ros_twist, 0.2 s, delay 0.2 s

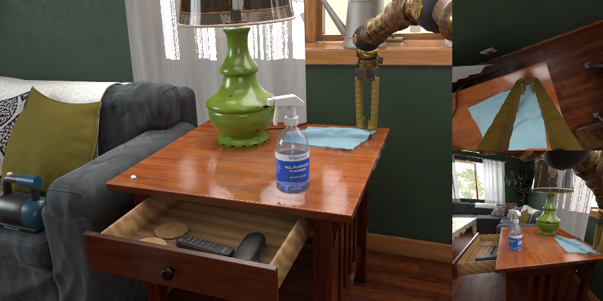R 1129 548 655, 7 -1 -100, -20 -98 0, 14. Camera -645 274 1188, 85 41 -33, 41 -91 -7

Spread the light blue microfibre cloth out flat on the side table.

twist: {linear: {x: -0.033, y: 0.033, z: 0.095}, angular: {x: 0.00, y: 0.07, z: 0.05}}
gripper: {position: 0.014}
